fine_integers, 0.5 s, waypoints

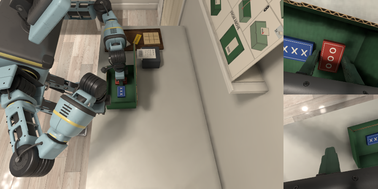R 420 -320 169, 0 0 -100, 4 100 0, 0. L 490 -64 18, 1 0 -100, -3 100 0, 53. Base. Camera 554 -651 898, 5 48 -87, 100 -5 3
42011,-32049,16864,599,31401,14,0,49006,-6388,1816,-462,31352,21,5283,0,0,0

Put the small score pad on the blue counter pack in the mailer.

42017,-32051,16866,599,31401,15,39,48896,-5207,10115,-943,31370,27,7783,4,1,0
